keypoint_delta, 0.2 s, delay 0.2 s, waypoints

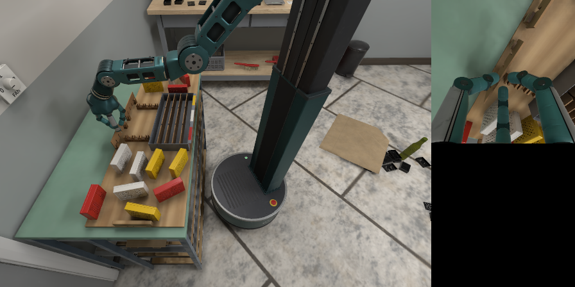R -401 573 548, 0 100 0, 100 0 0, 18, tips 0 -17 153, 15 9 152, -15 9 152. Base. Camera 1505, -1 78 62, 100 1 0

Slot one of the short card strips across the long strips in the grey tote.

R500513500512500500486500500t500506500i495497500m506497500 B500500500
